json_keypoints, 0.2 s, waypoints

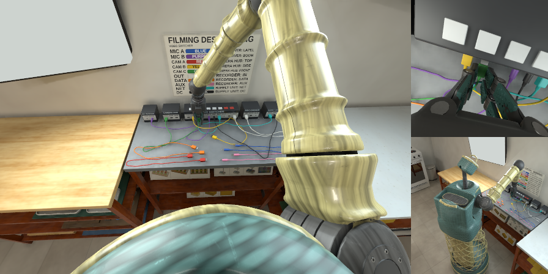R 787 -281 47, 2 0 -100, -36 -93 0, 17. Base. Head -24 49. Camera 122 -32 702, 60 -27 -75, -40 -91 0
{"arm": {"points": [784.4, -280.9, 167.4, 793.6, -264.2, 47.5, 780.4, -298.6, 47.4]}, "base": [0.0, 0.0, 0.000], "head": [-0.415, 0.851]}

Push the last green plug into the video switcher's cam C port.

{"arm": {"points": [789.8, -283.5, 167.1, 795.9, -274.6, 47.2, 788.7, -293.3, 47.1]}}
